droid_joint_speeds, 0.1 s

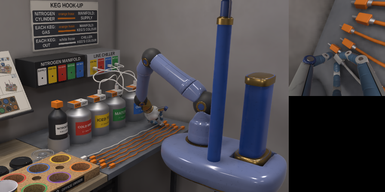R joints -3 54 -25 102 -56 32 -48, 494 -309 20, -4 -72 -69, 4 69 -72, 23, tips 0 -21 147, 16 6 145, -18 10 146. Torso joints 582. Base. Camera -568 1346 702, 56 -79 -26, -81 -58 2

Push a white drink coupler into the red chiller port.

[-0.02, -0.03, -0.01, 0.03, 0.00, 0.00, 0.01, 0.79, 0.000, 0.000, 0.000, 0.002, 0.016, 0.004, 0.000, 0.000, 0.000, 0.000, 0.000, 0.000, 0.00]
